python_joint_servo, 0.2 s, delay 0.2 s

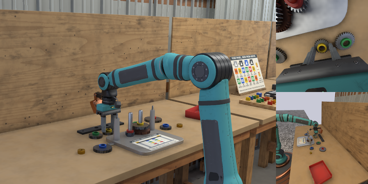R joints 4 6 101 0 73 -2, 705 -41 26, 0 0 -100, 4 100 0, 44. Camera -459 1051 525, 66 -73 -20, -74 -67 3
arm.servo_j([0.064, 0.104, 1.762, 0.005, 1.273, -0.029])
arm.gripper.move(0.044)

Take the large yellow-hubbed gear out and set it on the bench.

arm.servo_j([0.067, 0.085, 1.700, 0.005, 1.353, -0.032])
